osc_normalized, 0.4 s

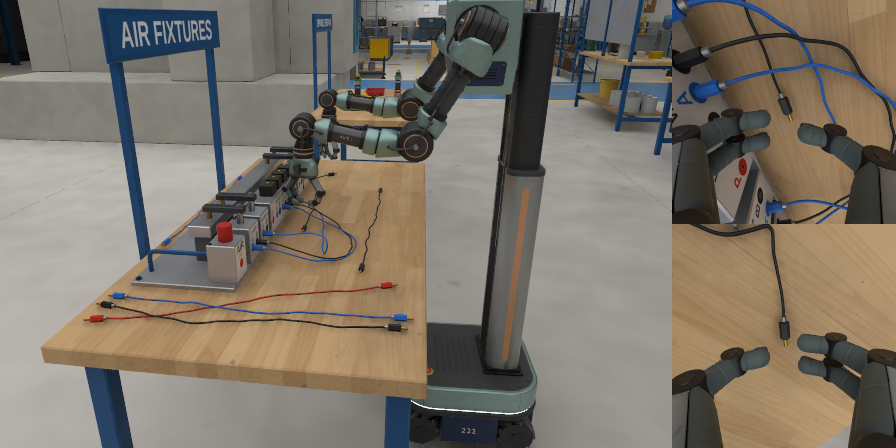R 538 -372 60, 0 1 -100, 58 -82 0, 24, tips 0 -21 130, 12 19 131, -12 20 131. L 542 200 66, 1 0 -100, -92 38 -1, 23, tips 0 21 129, 12 -20 131, -12 -20 131. Base. Camera 280 1654 584, 11 -92 -37, -99 -11 -1

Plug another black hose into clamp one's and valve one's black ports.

[0.000, 0.000, 0.000, 0.000, 0.000, 0.000, 0.62, 0.000, 0.000, 0.000, 0.000, 0.000, 0.000, 0.000, 0.000, 0.000, 0.003, -0.010, -0.025, 0.001, 0.007, 0.497, 0.63, 0.000, 0.000, 0.000, 0.000, 0.000, 0.000, 0.000, 0.000, 0.000, 0.000, 0.000, 0.000]
